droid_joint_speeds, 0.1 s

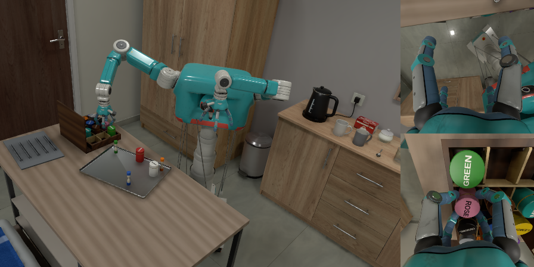R joints 83 129 -114 120 -84 59 -99, 207 -585 67, 0 1 -100, 17 -98 -1, 43, tips 0 -28 123, 28 0 123, 0 29 123, -28 0 123. L joints 113 35 -73 86 -66 97 -13, 417 31 309, 0 0 -100, 0 -100 0, 126, tips 0 73 123, 73 0 123, 0 -73 123, -73 0 123. Torso joints 422. Base. Camera 1819 7 1071, -86 -3 -51, -10 99 12

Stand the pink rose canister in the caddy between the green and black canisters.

[0.00, 0.00, 0.01, 0.01, 0.00, 0.00, 0.01, 0.61, 0.000, 0.000, 0.000, 0.000, 0.000, 0.000, 0.000, 0.000, 0.000, 0.000, 0.000, 0.000, 0.00, 0.01, 0.00, 0.01, 0.00, 0.00, 0.00, 0.00, 0.000, 0.000, 0.000, 0.000, 0.000, 0.000, 0.000, 0.000, 0.000, 0.000, 0.000, 0.000, 0.000, 0.000, 0.000, 0.00]
